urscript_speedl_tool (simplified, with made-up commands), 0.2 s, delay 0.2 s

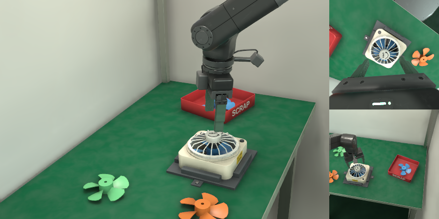R 96 451 889, -6 100 5, 12 5 -99, 89. Camera 584, -2 43 90, 100 5 0

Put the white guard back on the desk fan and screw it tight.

speedl(in_tool([0.048, 0.121, -0.042, 0.44, -0.08, -1.81]), a=5)
rq_move(0)
